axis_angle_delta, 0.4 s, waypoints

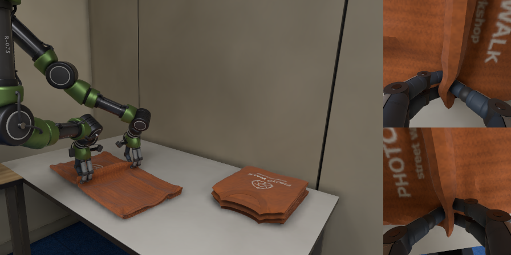R 325 17 41, 0 -1 -100, 9 -100 0, 4, tips 0 -9 143, 12 11 145, -12 12 145. L 558 39 39, 0 0 -100, -10 100 0, 3, tips 0 10 142, 12 -10 144, -12 -11 144. Base. Camera -35 -1009 510, 65 72 -24, 75 -66 4

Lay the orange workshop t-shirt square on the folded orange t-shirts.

right position: 0.5 -0.1 15.9; rotation: -0.96 -0.28 0.00 1.5; gripper: 0.0; thumb: 0.0 2.4 -1.4; index: 0.0 -2.0 -0.9; middle: 0.0 -2.0 -0.9
left position: 0.7 0.0 16.1; rotation: -1.00 -0.08 -0.02 15.3; gripper: 0.0; thumb: 0.0 -2.3 -1.4; index: 0.0 1.9 -0.9; middle: 0.0 1.9 -0.9
base: 0.0 0.0 0.0
